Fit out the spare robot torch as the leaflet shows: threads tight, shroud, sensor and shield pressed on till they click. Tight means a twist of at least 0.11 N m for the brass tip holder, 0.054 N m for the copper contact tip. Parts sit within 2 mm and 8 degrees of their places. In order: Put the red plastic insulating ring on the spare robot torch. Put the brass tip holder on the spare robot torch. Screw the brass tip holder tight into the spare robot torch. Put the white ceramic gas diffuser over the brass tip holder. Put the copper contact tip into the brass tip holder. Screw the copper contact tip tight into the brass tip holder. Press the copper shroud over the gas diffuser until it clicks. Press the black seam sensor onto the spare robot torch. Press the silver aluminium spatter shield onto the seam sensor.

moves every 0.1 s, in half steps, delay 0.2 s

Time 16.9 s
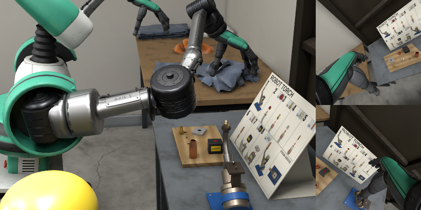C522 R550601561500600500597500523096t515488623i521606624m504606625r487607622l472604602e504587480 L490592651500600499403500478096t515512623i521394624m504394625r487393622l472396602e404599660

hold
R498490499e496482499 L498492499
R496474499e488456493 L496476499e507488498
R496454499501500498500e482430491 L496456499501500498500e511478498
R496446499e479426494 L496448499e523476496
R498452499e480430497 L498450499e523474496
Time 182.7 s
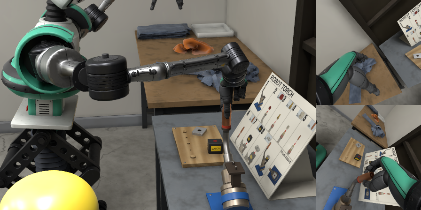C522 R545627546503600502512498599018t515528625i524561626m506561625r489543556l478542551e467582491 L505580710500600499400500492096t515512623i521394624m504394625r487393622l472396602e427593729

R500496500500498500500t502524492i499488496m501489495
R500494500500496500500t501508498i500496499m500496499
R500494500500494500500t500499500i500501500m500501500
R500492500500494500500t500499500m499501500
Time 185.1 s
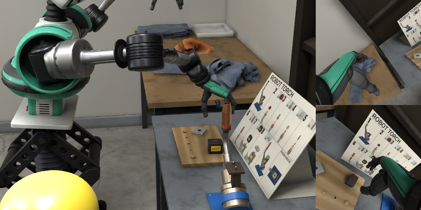C522 R546651600499600500599501511062t515508624i524585626m507586626r490541566l478539559e488577524 L505580711500600499400500492096t515512623i521394624m504394625r487393622l472396602e427593729

R498560500500500500500
R500542500l501500500
R498528500
hold
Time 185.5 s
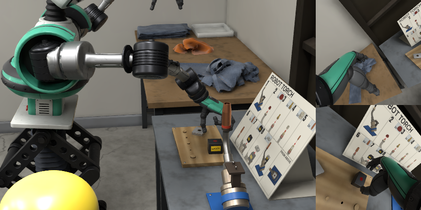C522 R546669603500600500600500502062t515508624i524585626m507586626r490541566l478539560e491584531 L505579710500600499400500492096t515512623i521394624m504394625r487393622l472396602e427592729

hold
hold
R502512498
R501526496
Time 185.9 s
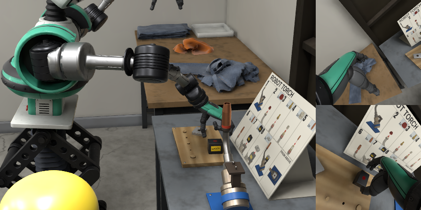C522 R545673603500600500600500502062t515508624i524585626m507586626r490541566l479539560e491587531 L505579710500600499400500492096t515512623i521394624m504394625r487393622l472396602e427592729

R499538496
R500536498
R500530500
R500520500
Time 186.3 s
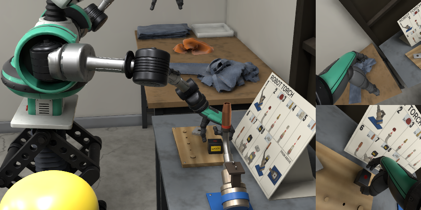C522 R546678602500600500600500502062t515508624i524585626m507586626r490541566l479539560e491589532 L505579710500600499400500492096t515512623i521394624m504394625r487393622l472396602e427592729

hold
hold
hold
Rt500504501i500499500m500497500
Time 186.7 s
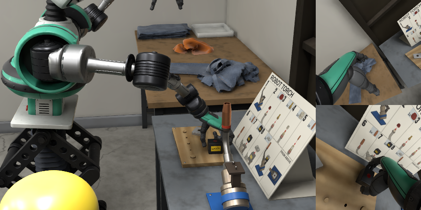C522 R546682602500600500600500502062t515508624i524585626m507586626r490541566l479539560e491592533 L505579710500600499400500492096t515512623i521394624m504394625r487393622l472396602e427592729

R500500500t500506501i500497500m500495500
Rt500505500
Rt500504500i500496500m500495500
Rt500503500i500496500m500495500
Rt500504500i500496500m500495500
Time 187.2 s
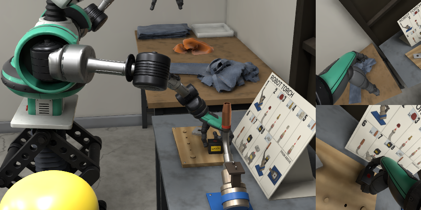C522 R546682602500600500600500502053t515514625i524583626m507581626r490541566l479539560e491592533 L505579710500600499400500492096t515512623i521394624m504394625r487393622l472396602e427592729

Rt500499500i500495500m500494500
Ri500494500m500499500
Ri500494499
Ri500498499m500498499
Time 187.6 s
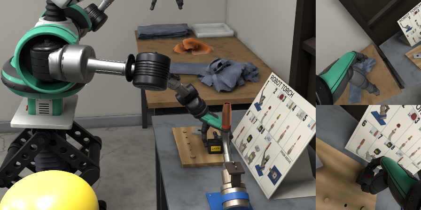C522 R546682602500600500600500502048t515514625i524577626m507577626r490541566l479539560e491592533 L505579710500600499400500492096t515512623i521394624m504394625r487393622l472396602e427592729

Rt501512499i499495499m500494498r500500499l500500499
Rt502522496i499491498m499489497r500500497l500500497
R500496500t502529494i499487498m499487497l501500497
R500484500t502527494m499487496r500500497e502486500
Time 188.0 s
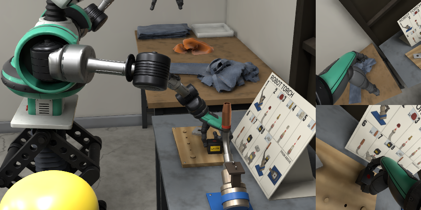C522 R546682602500600500600500502046t515514625i524575625m507575625r490541566l479539559e491592533 L505579710500600499400500492096t515512623i521394624m504394625r487393622l472396602e427592729

R500468500t502527494i499486497m500486496r500500497l501501497e501476496
R495450497e497468484
R490432492500496500500r500500497l500500498e493462473
R478416480500488500500r500501497l500500498e485450454
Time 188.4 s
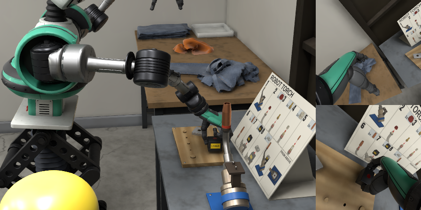C522 R546678602500600500600500502044t515515624i524575625m506575625r490540562l479540555e492590532 L505580710500600499400500492096t515512623i521394624m504394625r487393622l472396602e427593729

R466408470500480500500e472440430
R453402454500468500500r500501497l500501498e456438409
R445400443500458502500e439442393
R440404432500448502500e420454387
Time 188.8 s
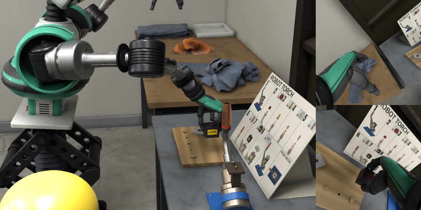C522 R542664599501600500600499510044t515515625i524574625m507574625r490541559l479540553e489581523 L505580710500600499400500492096t515512623i521394624m504394625r487393622l472396602e427593729

R441408424500440502500r500501499l500501499
R446418417498434502500
R451422412500432502500
R460432408500432502500
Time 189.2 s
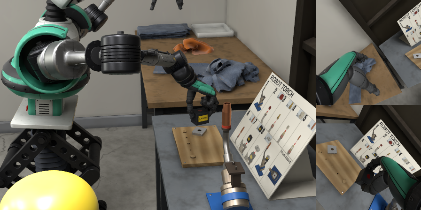C522 R529643584501600500588500547044t515515625i524574625m507574625r490542557l478541552e474571501 L505580710500600499400500492096t515512623i521394624m504394625r487393622l472396602e427593729

R470440404500434502500
R482450395500432502500
R495458385501430504500
R512470378501432504500
